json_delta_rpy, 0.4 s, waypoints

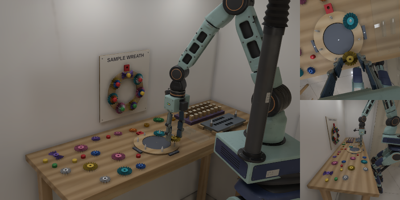R 324 226 849, -1 1 -100, 36 -93 -1, 54. Base. Camera -856 788 1490, 88 -33 -35, -33 -94 5

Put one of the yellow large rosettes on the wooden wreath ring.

{"arm": {"position": {"x": 2.8, "y": -7.6, "z": -3.0}, "rotation": {"roll": -0.6, "pitch": 0.0, "yaw": 0.3}, "grip": 0.36}}
